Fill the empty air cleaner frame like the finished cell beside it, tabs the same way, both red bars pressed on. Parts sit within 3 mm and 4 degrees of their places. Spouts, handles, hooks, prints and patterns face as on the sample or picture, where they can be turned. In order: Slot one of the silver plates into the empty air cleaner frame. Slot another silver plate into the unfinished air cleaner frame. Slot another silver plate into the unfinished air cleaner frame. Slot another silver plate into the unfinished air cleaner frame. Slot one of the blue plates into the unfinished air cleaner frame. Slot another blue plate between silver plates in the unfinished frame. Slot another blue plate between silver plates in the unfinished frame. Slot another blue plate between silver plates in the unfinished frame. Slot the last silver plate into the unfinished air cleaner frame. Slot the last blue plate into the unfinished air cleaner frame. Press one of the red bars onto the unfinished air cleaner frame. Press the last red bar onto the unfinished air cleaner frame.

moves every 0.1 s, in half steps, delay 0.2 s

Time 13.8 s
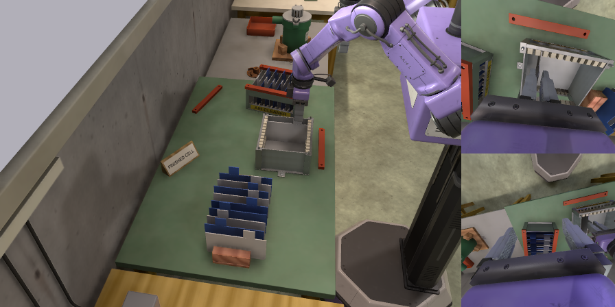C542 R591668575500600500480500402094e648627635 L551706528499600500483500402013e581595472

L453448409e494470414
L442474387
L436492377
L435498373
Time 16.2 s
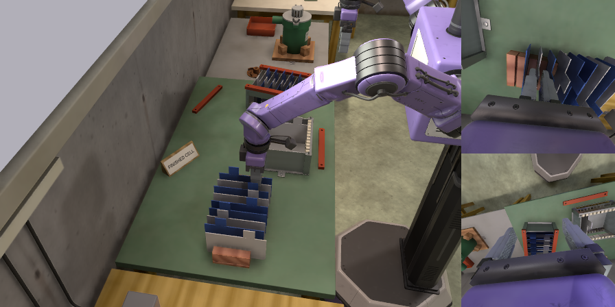C542 R591668575500600500480500402094e648627635 L514713457500600500483500401013e569603425

hold
L500500500500500500487
hold
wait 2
L500490500
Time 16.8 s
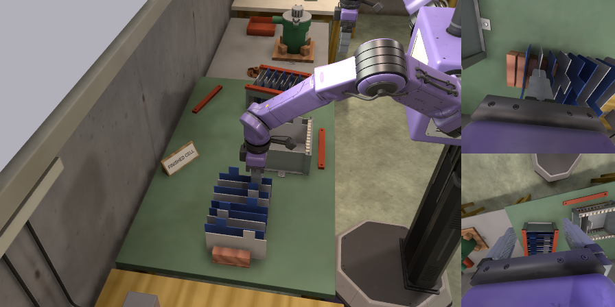C542 R591668575500600500480500402094e648627635 L514713457500600500483500401001e569604425

L500474500
L500444500
L500408500
L501378502e546450482
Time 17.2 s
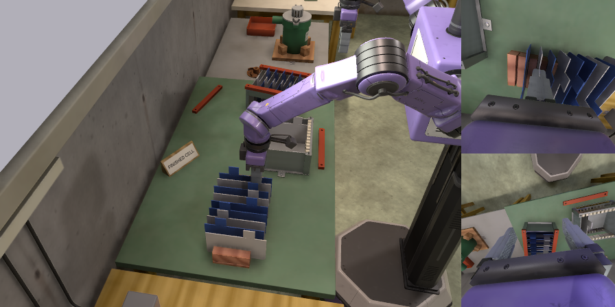C542 R591668575500600500480500402094e648627635 L514710457500600500483500401001e571602425

L504360505
L513366523
L529386551
L546418583
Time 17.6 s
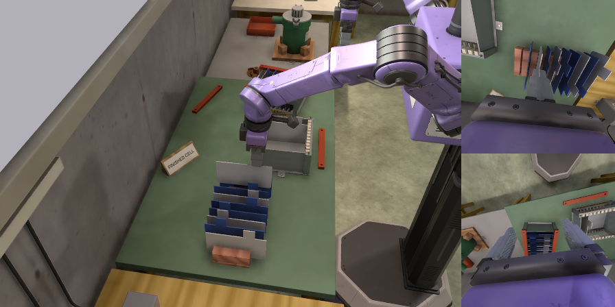C542 R591668575500600500480500402094e648627635 L515690458500600500483500401001e578593422

L560450608e527462545
L568476622
L572492626
L574500628
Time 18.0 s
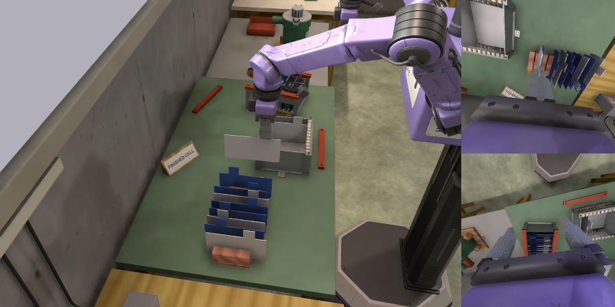C542 R592668575500600500480500402094e648627635 L523679473500600500483500401001e584587429

L574500628
L574500628e510486574
L572500628e511492575
L572502628e509496578
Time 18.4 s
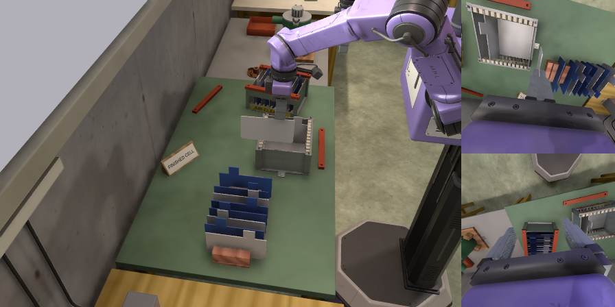C542 R591668575500600500480500402094e648627635 L535679493500600499483499401001e586583441

L572508626
L564522612
L550546588
L534560558
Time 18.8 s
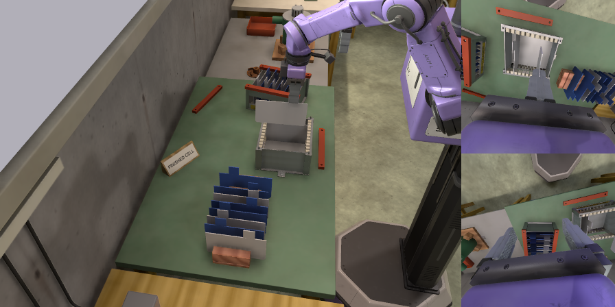C542 R591668575500600500480500402094e648627635 L545680511500600499483499401001e587582451

L516560530
L504546511
L501530502
hold
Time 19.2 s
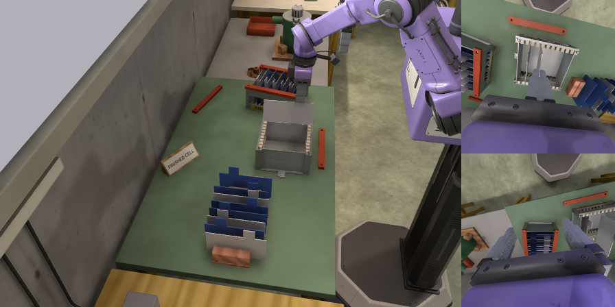C542 R591668575500600500480500402094e648627635 L550689521500600499483499401001e586586463

hold
hold
L499500498
L499500498
hold
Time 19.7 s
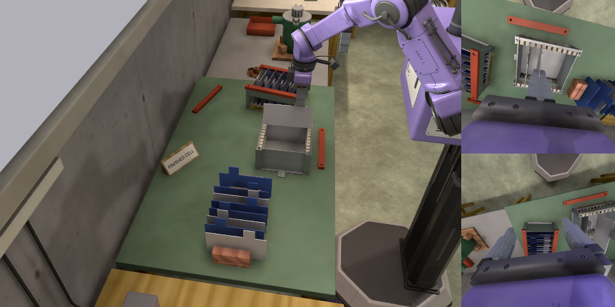C542 R592668575500600500480500402094e648627635 L551691521500600500483500401001e586586463

hold
L502512499
L502528499
L501550497500502500500
L500568500
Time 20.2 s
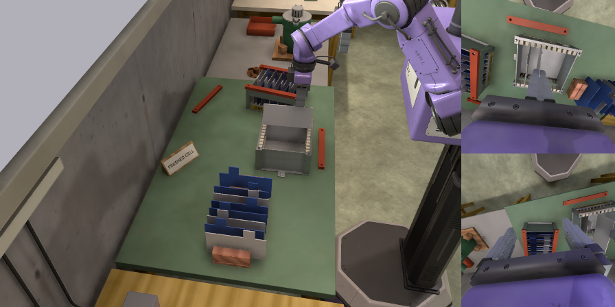C542 R592668575500600500480500402094e648627635 L551692521500600500483500401001e585587464

L500586500e470538527
L500594500
L500584500
L500564500501500502500
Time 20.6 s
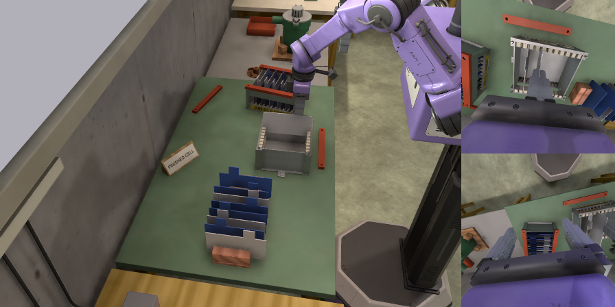C542 R592668575500600500480500402094e648627635 L551703521500600500482500402001e581593468

L500540500
L500522500
L500512500
hold
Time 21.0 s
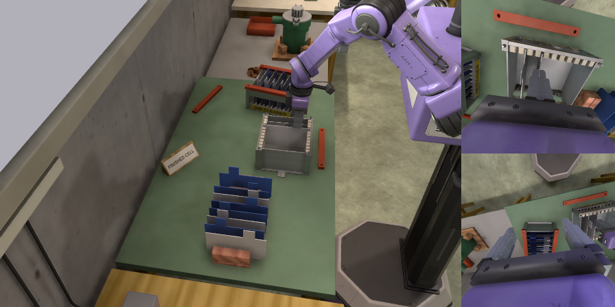C542 R592668575500600500480500402094e648627635 L551714521500600500482500402001e579597472

hold
hold
L500500500500500500512
hold
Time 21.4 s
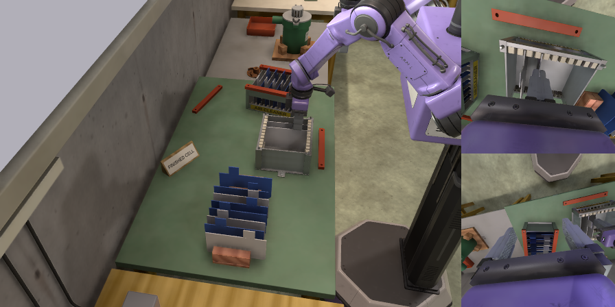C542 R592668575500600500480500402094e648627635 L551715521500600500483500402001e579597472

hold
hold
L499490498
L501474497
L499444496
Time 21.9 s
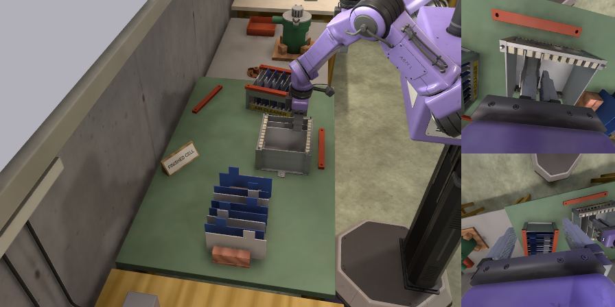C542 R591668575500600500480500402094e648627635 L550715521500600500482500402013e579597472

L498412494
L488398475
L474408446
L458438411e503468411
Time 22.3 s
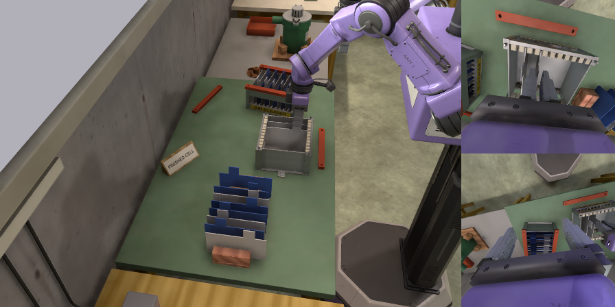C542 R591668575500600500480500402094e648627635 L550705520500600500483500402013e582591467

L445466388e491484407
L437488374e486494405
L435498369e485500409
L435500369e489504412
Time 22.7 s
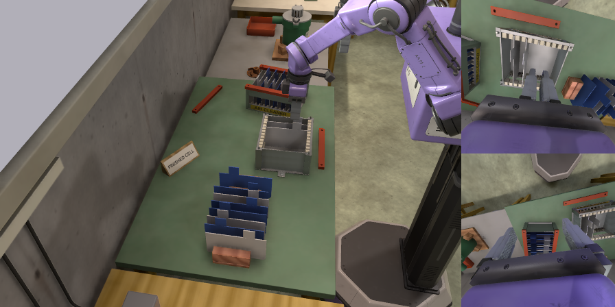C542 R592668575500600500480500402094e649627635 L543695507500600500482500402013e582587452

L435500369e489508414
L435500369e493512417
L434500367e494516419
L434500367e496520420
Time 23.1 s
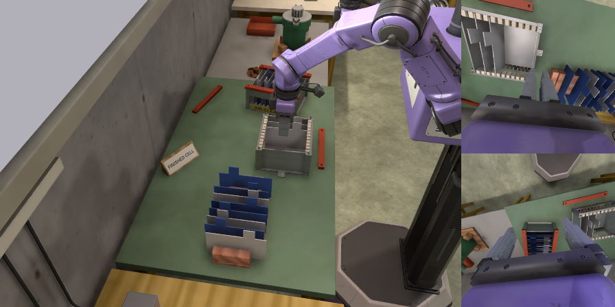C542 R591668575500600500480500402094e649627635 L534695488500600500482500402013e580587441

L434500367
L437502368
L438506370
L443522383
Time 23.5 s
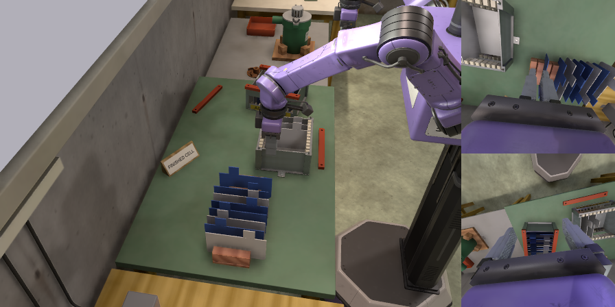C542 R591668575500600500480500402094e649627635 L522695465500600501482501402013e579592425

L454550406e477546459
L469570439
L485576467
L493568488
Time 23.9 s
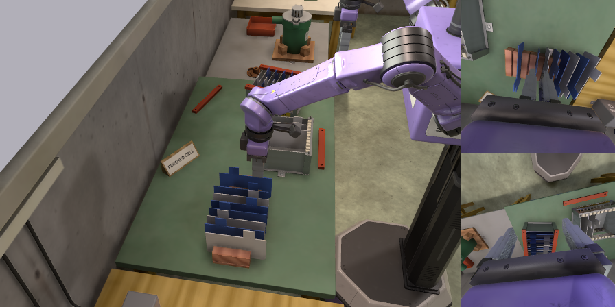C542 R592668575500600500480500402094e649627635 L513699446500600500482500402013e576598418

L499556496
L500542500
L500528500
L500516500
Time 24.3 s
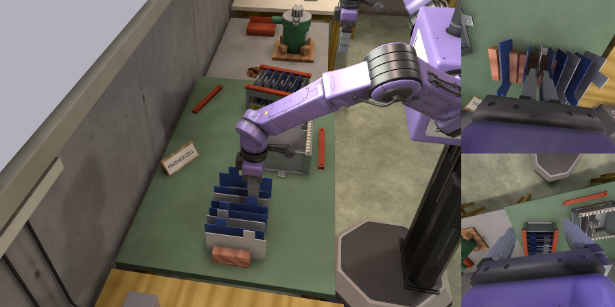C542 R591668575500600500480500402094e648627635 L512710444500600500482500402013e572603418

hold
L501502502
hold
hold
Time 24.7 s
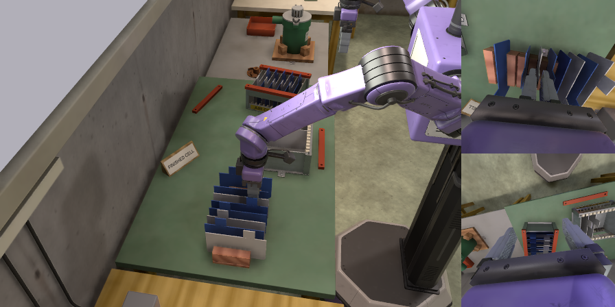C542 R591668575500600500480500402094e648627635 L512713444500600500482500402013e571604419

hold
L500500500500498500487
hold
hold
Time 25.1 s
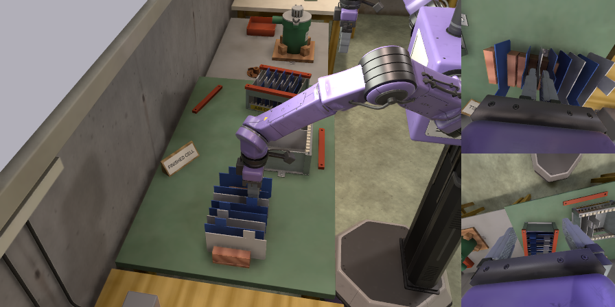C542 R591668575500600500480500402094e648627635 L512713444500600500483500402001e571604419

hold
L500498500
L500482500
L500458500
L500420500
L503386501e545454482
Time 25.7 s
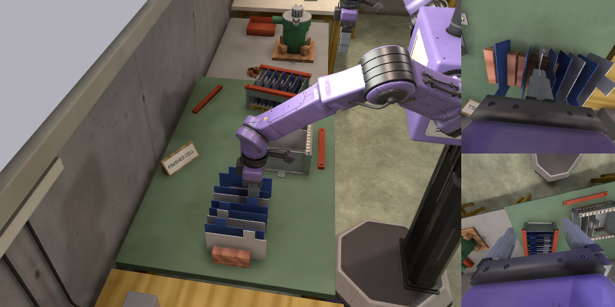C542 R591668575500600500480500402094e648627635 L512712444500600500483500401001e572603419

L504362505
L510358515
L524376544
L542404578
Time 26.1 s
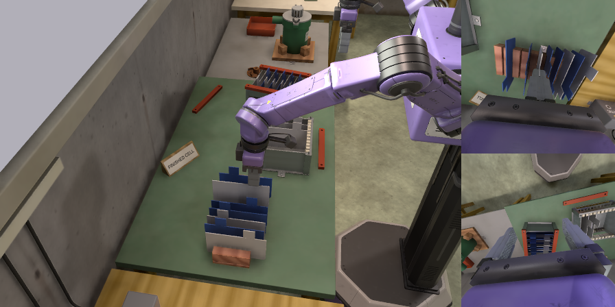C542 R591668575500600500480500402094e648627635 L512694444500600500483500401001e580595417

L557442606e531456541
L566470624
L569490632
L570498634
